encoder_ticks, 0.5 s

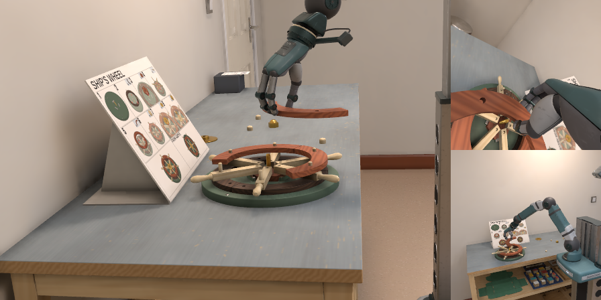R joints 56 27 96 19 -13, 411 -510 174, -10 -10 -99, 70 -72 0, 28, tips 15 25 124, 23 68 125, 6 68 125. Torso joints 597. Base. Camera 1670 -347 417, -94 -22 -25, -21 98 -7
2686,2357,3142,2262,1899,28,15,25,124,23,68,125,6,68,125,597,0,0,2048

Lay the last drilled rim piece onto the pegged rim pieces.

2687,2426,3067,2270,1899,13,15,40,120,22,59,123,6,61,123,597,0,0,2048
